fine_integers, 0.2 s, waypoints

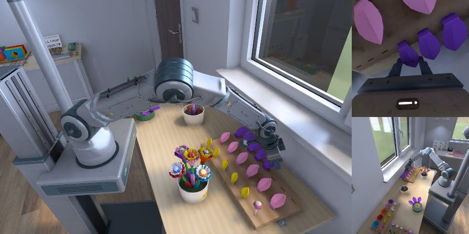R 752 -21 31, 40 8 -91, 7 99 12, 45. Base. Camera 410 -601 704, -4 81 -59, 100 -1 -9
75182,-2139,3091,1299,27305,1467,4497,0,0,0

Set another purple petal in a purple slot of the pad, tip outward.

75190,-2136,3877,1301,27304,1468,4454,5,2,-1
